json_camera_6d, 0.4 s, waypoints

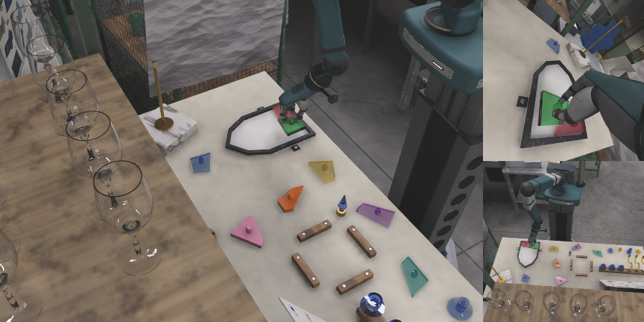R 153 -128 1608, 1 66 75, -100 0 1, 6, tips 15 30 124, 16 58 125, 7 45 63. Camera 1151, -1 -69 -73
{"arm": {"position": [0.153, -0.128, 1.608], "rotation": [-0.008, 0.750, -0.661, -1.000, -0.001, 0.011], "gripper": 0.006, "thumb": [0.015, 0.030, 0.124], "index": [0.016, 0.058, 0.125], "middle": [0.007, 0.045, 0.063]}}

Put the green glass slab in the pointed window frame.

{"arm": {"position": [0.156, -0.130, 1.614], "rotation": [-0.018, 0.751, -0.660, -1.000, -0.008, 0.018], "gripper": 0.000, "thumb": [0.016, 0.041, 0.121], "index": [0.018, 0.048, 0.122], "middle": [0.007, 0.044, 0.063]}}
